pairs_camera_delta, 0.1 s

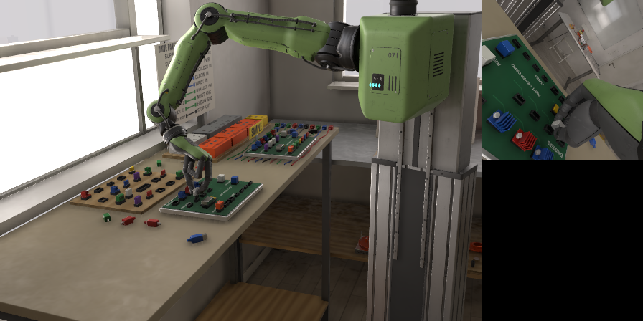R -116 74 1429, -4 100 -5, 93 2 -38, 4, tips 15 37 124, 23 57 125, 6 55 125, -10 43 56. Base. Camera 545, -4 -95 -30

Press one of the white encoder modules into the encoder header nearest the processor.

position x=-2 y=+2 z=+0 rotation rx=+0.1 ry=-2.2 rz=+0.3 grip=-4 thumb thumb_x=+2 thumb_y=+16 thumb_z=-5 index index_x=-1 index_y=-8 index_z=-3 middle middle_x=-1 middle_y=-9 middle_z=-4 ring ring_x=+0 ring_y=+0 ring_z=+0
